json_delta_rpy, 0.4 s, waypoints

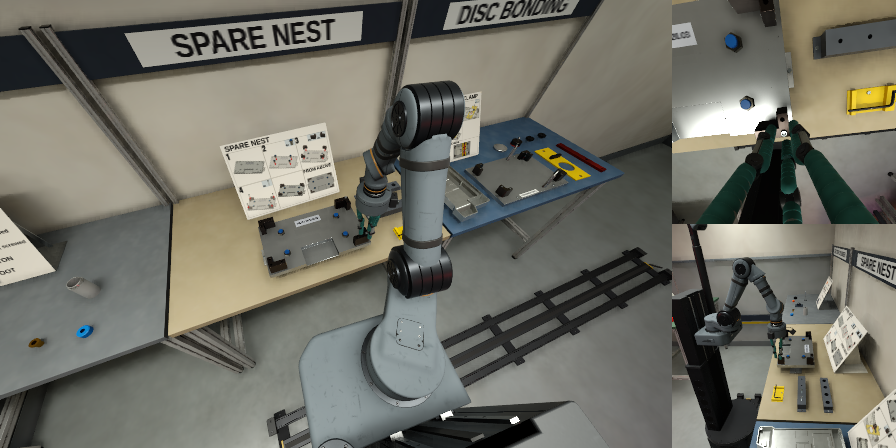R 465 -101 106, 0 1 -100, 64 -77 0, 24. Base. Head -17 52. Camera 12 147 785, 59 -18 -78, -29 -96 0

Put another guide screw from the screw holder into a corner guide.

{"arm": {"position": {"x": 0.7, "y": -0.1, "z": 13.6}}}
